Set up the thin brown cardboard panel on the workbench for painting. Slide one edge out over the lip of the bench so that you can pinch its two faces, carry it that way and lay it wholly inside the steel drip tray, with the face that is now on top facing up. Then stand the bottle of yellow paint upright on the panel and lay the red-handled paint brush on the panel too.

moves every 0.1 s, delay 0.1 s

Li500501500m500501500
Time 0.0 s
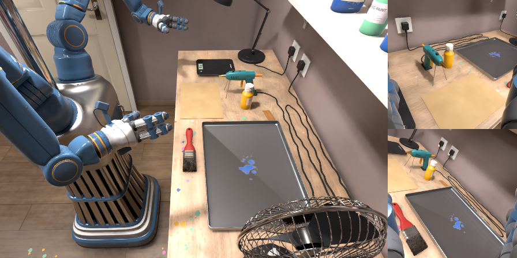C546 R466601360571507570566459437115t500428616i515570617m485570617e399528341 L475609522582507443444486418115t500572616i515429617m485429617e398539528

L500502498502500501500t500496500i500505500m500505500
L500506496505501503500t500493503i500505502m500505502
L499510493508502506500t500499500i500502500m500502500
L499514490511503508500t500497501i500503501m500503501
L499517488513503509500t500489503i500510502m500510502
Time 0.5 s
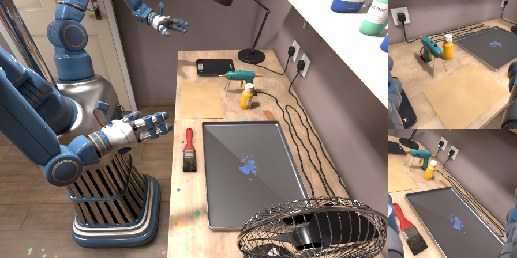C546 R466601360571507570566459437115t500428616i515570617m485570617e399529341 L475613519579520443443491418112t500568617i515434618m485434618e398537525

L500518486514504509500t500498500i500501500m500501500
L500519486515504509500t500492502i500506501m500506501
L499519486516504509500t500505497i500495498m500495498
L499519486516505508500t500499500i500501500m500501500
L499519486515506507500t500506497i500495498m500495498
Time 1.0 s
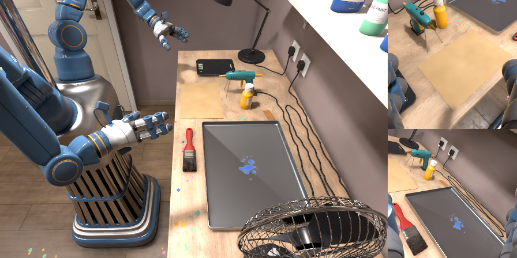C546 R466601360571507570566459437115t500428616i515570617m485570617e399529341 L475624511569549446437504422104t500564618i515437619m485437619e399533520

L500520486516506507500
L500520486516506507500
L500519485516506506500
L500520485516507505500t500501500
L499520485516508504500
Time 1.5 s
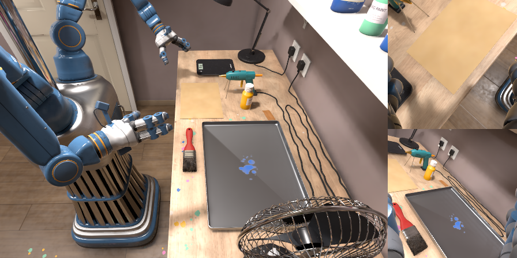C546 R466601360571507570566459437115t500428616i515570617m485570617e399529341 L475635503556571457427518434111t500568616i515434617m485434617e403532517

L500520486516508504500
L500521485516508503500
L500522484516508502500
L499519487514507501500
L497516489510506502500e504512513
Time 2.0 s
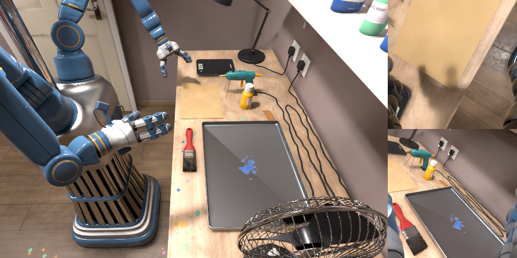C546 R467601360571507570566459437115t500428616i515570617m485570617e399529341 L475647495547584472417531453111t500568616i515434617m485434617e409535516

L497513491508505502500e499518524
L500510492508504500500e499519524
L501513491510505499500e505521518
L500520485513508499500e515525513
L500524482515509499500e523528509
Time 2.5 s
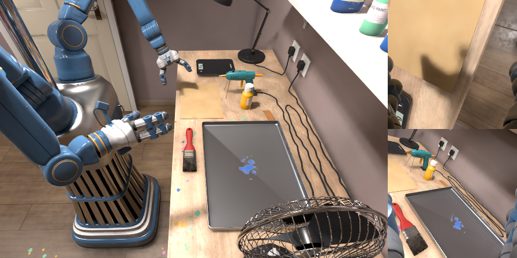C546 R466601360571507570566459437115t500428616i515570617m485570617e399529341 L475655489543589484412537469111t500568616i515434617m485434617e412546527

L500525482515510498500
L500528482514509497500
L501530482513508496500
L503531486511507497500
L506532492507504498500
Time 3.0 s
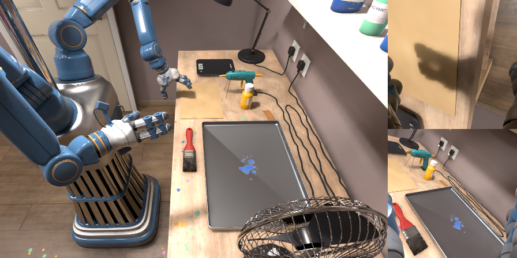C546 R467601360571507570566459437115t500428616i515570617m485570617e399529341 L476671480546589499411546494111t500568616i515434617m485434617e429565526

L507529496504502499500e517533499
L506524498
L504515500
L501506500
hold
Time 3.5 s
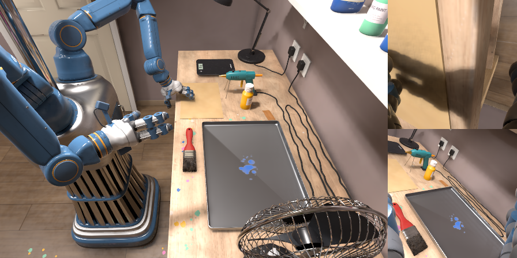C546 R467601360571507570566459437115t500428616i515570617m485570617e399528341 L479682479547588501412547498111t500568616i515434617m485434617e434576526

hold
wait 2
L500500500
L500501500
L500503500
L500504500
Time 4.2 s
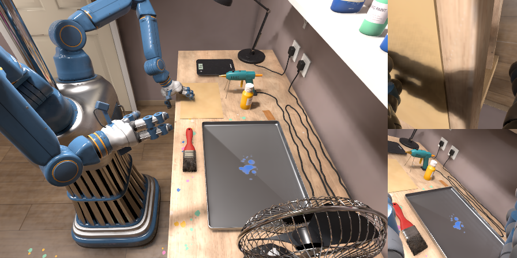C546 R467601360571507570566459437115t500428616i515570617m485570617e399529341 L479682479547588501412547498111t500568616i515434617m485434617e434577526

L500504500
L499503500
L499504501
L500505501
L500505500i500502501m500502501
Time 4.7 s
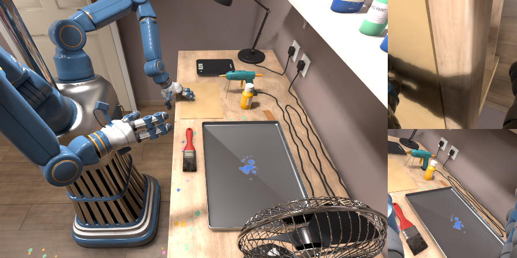C546 R466601360571507570566459437115t500428616i515570617m485570617e399528341 L478684479548588501412548498113t500568616i515432616m485432616e435579527

L500499500
hold
Li500503502m500503502
Li500503501m500503501
hold
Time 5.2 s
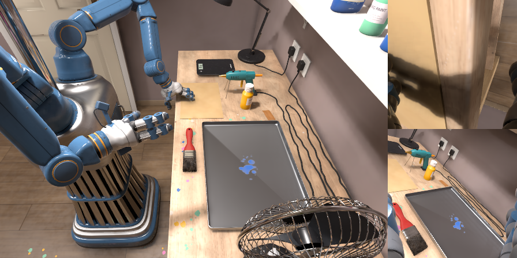C546 R466601360571507570566459437115t500428616i515570617m485570617e399529341 L478684479548588501412548498112t500568616i515433617m485433617e435578526

Li500503501m500503501
L500502500i500503501m500503501
L499503500
L495504501
L488504500
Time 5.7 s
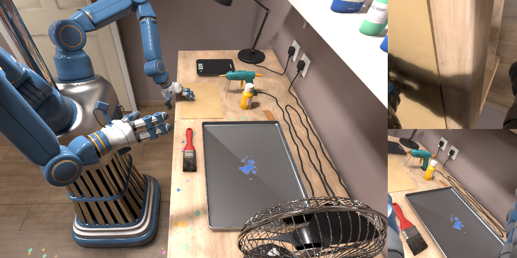C546 R466601360571507570566459437115t500428616i515570617m485570617e399528341 L478684479548588502412548498113t500568616i515432617m485432617e434579527

L480503500i500504501m500504501
L475502500i500505502m500505502
L473502500i500506502m500506502
L473502500i500507502m500507502e493506509
L474502500
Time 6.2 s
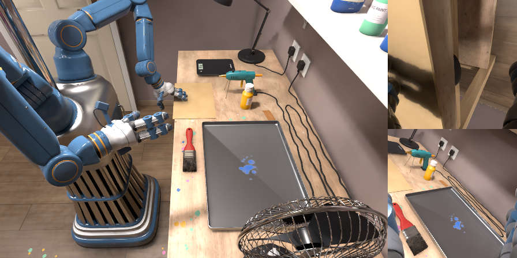C546 R467601360571507570566459437115t500428616i515570617m485570617e399529341 L466684478548588501412548498113t500568616i515432617m485432617e431580530

L477502500i500507502m500507502
L482503500i500507502m500507502
L490503500
Li500507502m500507502
hold
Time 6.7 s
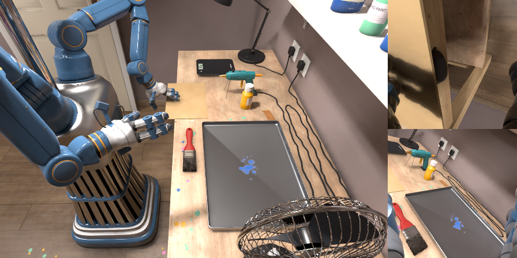C546 R467601360571507570566459437115t500428616i515570617m485570617e399529341 L460684478549587501413549498112t500568616i515433617m485433617e430582532

hold
L497495501500500500500i500508502
L498488501500500497500m500508503
L500488500500500494500i500504502m500504502
L501492500500500492500t500497500i500502499m500502499
L502497500500500490500t500492500i500505499m500505498e494519509
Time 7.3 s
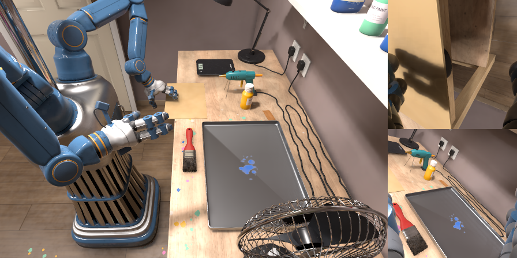C546 R466601360571507570566459437115t500428616i515570617m485570617e399529341 L459680478554584502416554498106t500568616i515439619m485439619e428581534

L503500501500500488500t500488500i500508499m500507499
L503501501500500486500t500489500i500509499m500509499
L503500500500500484500t500489499i500510499m500511499
L503500500500500483500t500489500i500511500m500511500
L504501500500500482500t500489500i500512500m500512500
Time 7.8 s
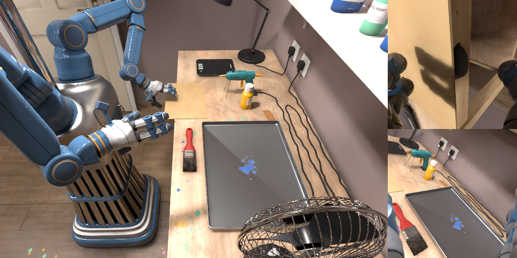C546 R467601360571507570566459437115t500428616i515570617m485570617e399528341 L461680478574567502433574498081t500554616i515450617m485450617e425597538

L504501501500500481500t500488500i500512500m500512500e491535505
L504500501500501481500t500488500i500512500m500512500e489534503
L504500501500501482500t500488500i500512500m500512500e490531501
L503501500500500483500t500495500i500505500m500505500
L503501500500500484500t500495500i500505500m500506500
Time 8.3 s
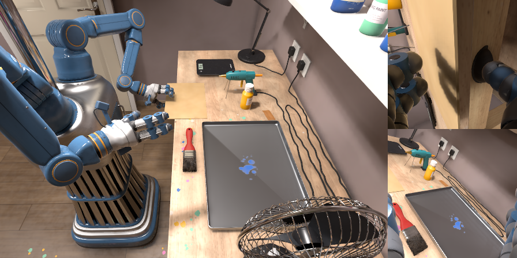C546 R466601360571507570566459437115t500428616i515570617m485570617e399529341 L463680479592538502462592499050t500538616i515465618m485465618e420614539

L503500500500500486500t500494500i500506500m500506500
L502500500500500489500
L502500500500500491500t500494500i500506500m500506500
L502501500501500492500t500494500i500506500m500506500
L501500500501500494500t500494500i500506500m500506500
